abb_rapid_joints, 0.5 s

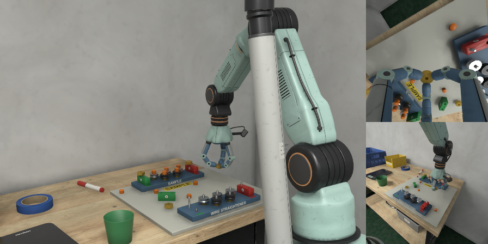R joints 9 14 111 2 47 -135, 422 -70 90, 0 0 -100, -56 83 0, 21, tips 0 -19 132, 15 9 131, -16 8 132. Torso joints 271. Base. Camera -599 803 509, 80 -57 -19, -58 -81 -2
MoveAbsJ [9.5,13.9,111.1,2.3,46.9,-135.0], vmax, fine, tool0;
g_MoveTo 20.7;
Set_thumb [0.0,-18.8,131.6];
Set_index [15.5,9.4,131.4];
Set_middle [-16.2,8.1,131.9];
Set_torso [271.1];
Set_base [0.0,0.0,0.0];

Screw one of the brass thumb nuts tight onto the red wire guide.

MoveAbsJ [11.7,2.6,129.1,2.7,40.8,-140.1], vmax, fine, tool0;
g_MoveTo 5.8;
Set_thumb [0.0,-11.1,126.8];
Set_index [6.5,2.4,124.3];
Set_middle [-4.5,2.4,124.0];
Set_base [-0.1,-0.2,0.0];
